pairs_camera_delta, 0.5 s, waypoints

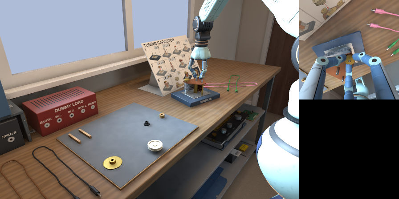R 255 -123 1066, 3 91 40, 96 9 -27, 19, tips 0 -16 145, 16 9 145, -15 8 145. Base. Camera 1234, -3 -91 -40

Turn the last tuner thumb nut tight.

position x=+0 y=+0 z=+0 rotation rx=-0.2 ry=-6.4 rz=-2.9 grip=-19 thumb thumb_x=+0 thumb_y=+4 thumb_z=-2 index index_x=-8 index_y=-3 index_z=-4 middle middle_x=+6 middle_y=-5 middle_z=-4 | base forward=+0 left=+0 turn_left=+0.0
